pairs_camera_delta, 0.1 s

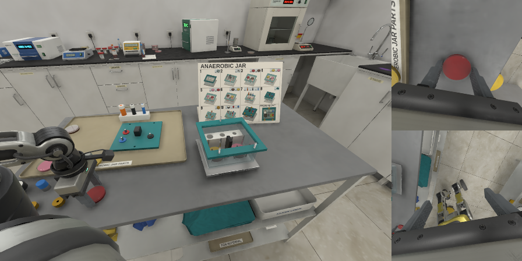R 361 47 88, 0 78 62, 68 46 -57, 110. L -316 193 458, 0 79 61, 20 60 -77, 57. Base. Camera 451, 0 -78 -62

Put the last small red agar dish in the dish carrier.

L: position x=+3 y=-6 z=-3 grip=-2 | base forward=+0 left=+0 turn_left=+0.0
